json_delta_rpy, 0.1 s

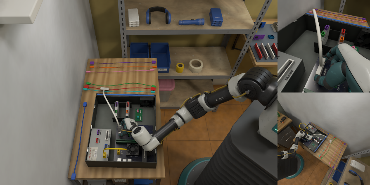R 332 -609 36, 33 -38 -86, -72 -69 3, 29, tips 19 17 124, 14 77 125, 6 45 62, -10 43 56, -22 42 51. Base. Camera 696 -112 1215, -42 -42 -81, -70 71 0

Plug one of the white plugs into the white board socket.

{"arm": {"position": {"x": 0.5, "y": 0.0, "z": 4.9}, "grip": 0.15}}
